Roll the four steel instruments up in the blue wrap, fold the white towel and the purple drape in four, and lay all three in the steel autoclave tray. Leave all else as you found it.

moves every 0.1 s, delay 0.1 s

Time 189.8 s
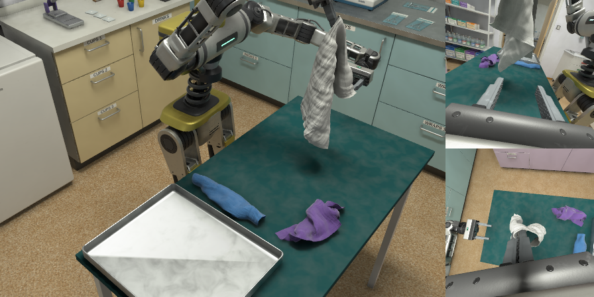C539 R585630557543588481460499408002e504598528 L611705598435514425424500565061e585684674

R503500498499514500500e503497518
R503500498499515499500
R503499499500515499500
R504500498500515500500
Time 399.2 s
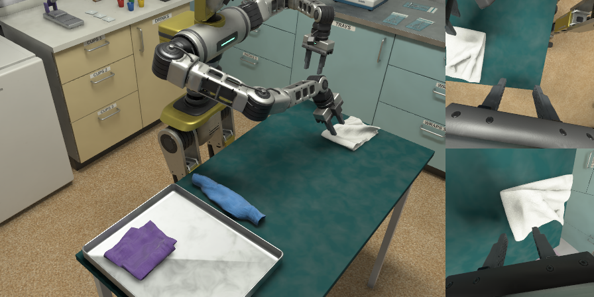C539 R609736576549587505560462571046e528678526 L589705629493599492431501573051e567658701

hold
R501507501501500499500
R502513502502500498500
R503515502503500498500
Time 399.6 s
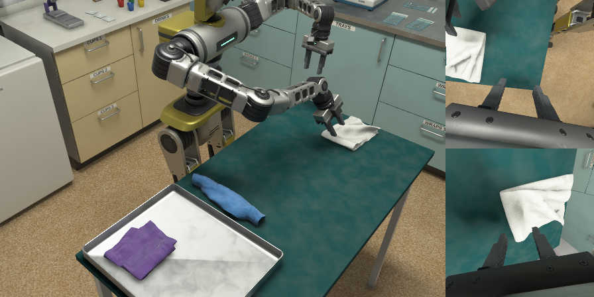C539 R609738576551586506559460570046e527680526 L589705629493599492431501573051e567658701

R503514502503500498500
R503514502503500498500
R503513502503500498500
R503510502
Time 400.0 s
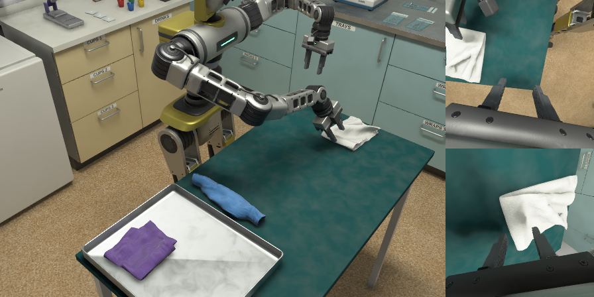C539 R610745577553584510558455568046e526684527 L589705629493599492431501573051e567658701

R502506503
R501504503
R502504503
R502504502
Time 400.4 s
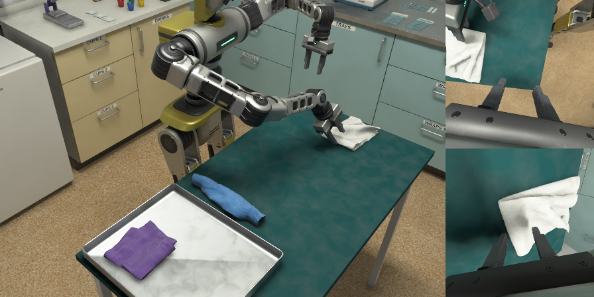C539 R611747578553584511558455568046e526685529 L589705629493599492431501573051e567658701

R502504502
hold
hold
hold
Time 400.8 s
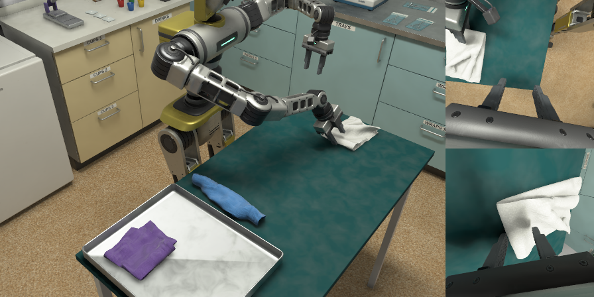C539 R612748579553584510558455568046e526685531 L589705629493599492431501573051e567658701

R499501499500500500494
hold
R499502499500501500494
R498502498
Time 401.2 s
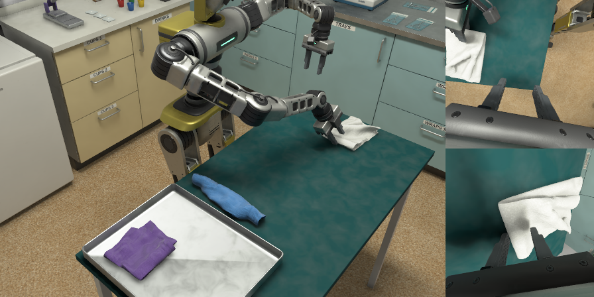C539 R612748578553584510558455568034e526686530 L589705629493599492431501573051e567658701

R498502498500500500494
R499501498
R499501498500500500495
R499502498
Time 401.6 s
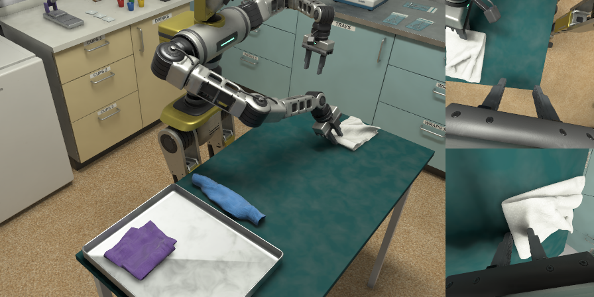C539 R611749578553584510558455568023e526686529 L589705629493599492431501573051e567658701

R498502499500500499494
R498501499
R499501498500500500494
R499501498
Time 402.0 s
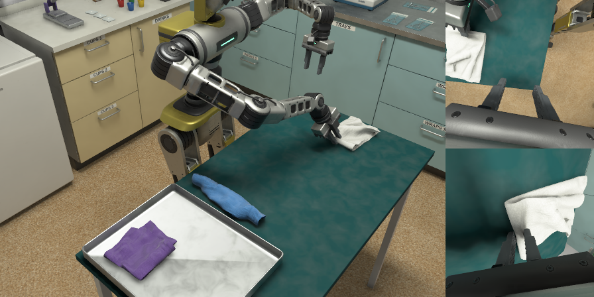C539 R610750577554583510558454568013e525686528 L589705629493599492431501573051e567658701

R499502498500500500496
R498502499
R498502498
R498502498
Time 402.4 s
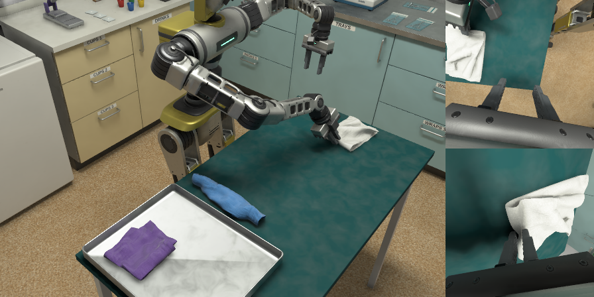C539 R610750577554583510558454568011e525687528 L589705629493599492431501573051e567658701

R499502498500500500496
hold
hold
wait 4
R499499498499500501500
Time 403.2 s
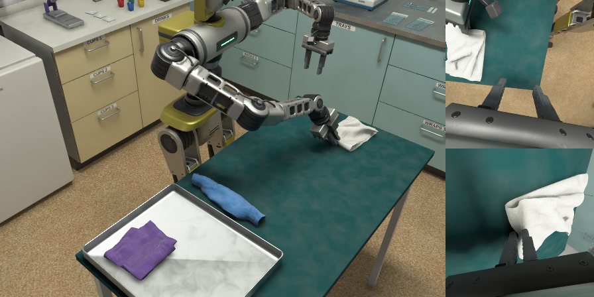C539 R609750576555583511557453567011e524687527 L589705629493599492431501573051e567658701

R499496496499500502500e502493497
R498494493
R497494491499500501497
R496495487499499501500
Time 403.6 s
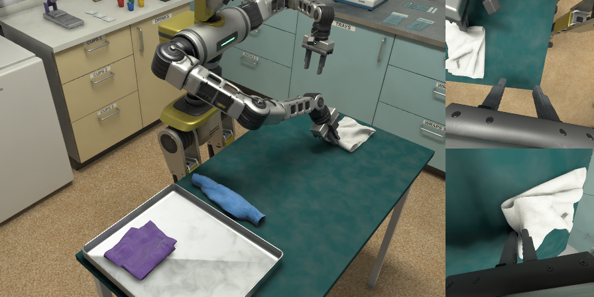C539 R608748573553584510558455568007e524685524 L589705629493599492431501573051e567658701

R494496484499499501497
R492498481499499500500
R491499479498499500500
R491499477498499501500
